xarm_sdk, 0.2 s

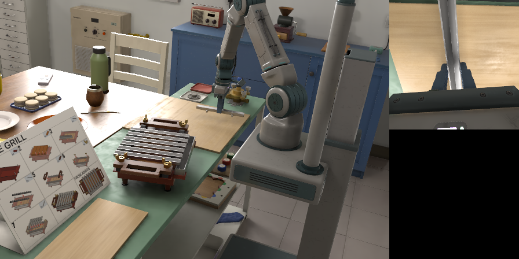R 389 -287 65, 0 0 -100, -12 99 0, 23. Base. Camera -164 1429 802, 33 -84 -43, -92 -39 7
arm.set_servo_cartesian([389.0, -286.7, 65.4, -180.0, -0.2, -173.3])
arm.set_gripper_position(174)
base.move(0.0, 0.0, 0.0)

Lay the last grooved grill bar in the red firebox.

arm.set_servo_cartesian([393.7, -262.5, 112.7, -180.0, -0.2, -172.8])
arm.set_gripper_position(0)
base.move(-0.1, 0.0, 0.0)
